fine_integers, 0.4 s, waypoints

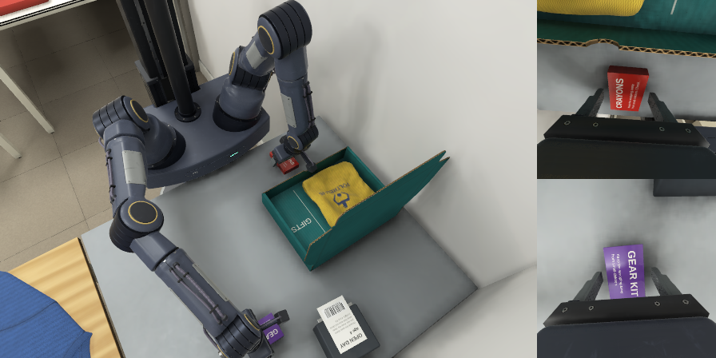R 687 -142 28, 0 21 -98, 100 -1 0, 88. L 253 212 27, -34 0 -94, 0 -100 0, 80. Base. Camera 781 -181 985, -43 27 -86, 52 85 0
68680,-14223,2764,-21232,-20924,-2255,8757,25344,21247,2710,-30896,9,5460,8005,0,0,0

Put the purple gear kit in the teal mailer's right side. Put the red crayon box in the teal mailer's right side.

68637,-14241,1669,-21229,-20929,-2251,8757,25429,21234,1700,-30906,-4,5440,8005,-4,1,-1
